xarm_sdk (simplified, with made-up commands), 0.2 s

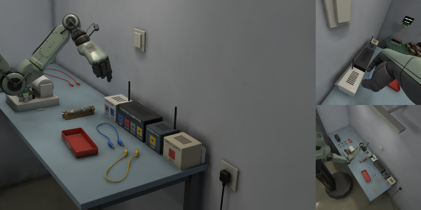R 663 75 195, 29 13 -95, 37 -93 -2, 17, tips 20 31 149, 20 81 150, 8 52 89, -13 48 80. Base. Camera 431 -1658 747, 24 90 -36, 97 -25 4
arm.set_servo_cartesian([663.1, 75.3, 194.7, -178.9, -18.4, 21.6])
arm.set_gripper_position(124)
arm.move_thumb(19.6, 31.0, 148.9)
arm.move_index(20.3, 81.3, 149.8)
arm.move_middle(7.7, 52.3, 89.4)
arm.move_ring(-13.4, 48.3, 79.9)
base.move(0.0, 0.0, 0.0)

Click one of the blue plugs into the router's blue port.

arm.set_servo_cartesian([670.6, 52.6, 181.7, -177.6, -19.9, 12.1])
arm.move_thumb(19.9, 31.9, 148.5)
arm.move_index(19.9, 81.7, 149.8)
arm.move_middle(7.6, 52.2, 89.4)
arm.move_ring(-13.5, 48.3, 80.0)
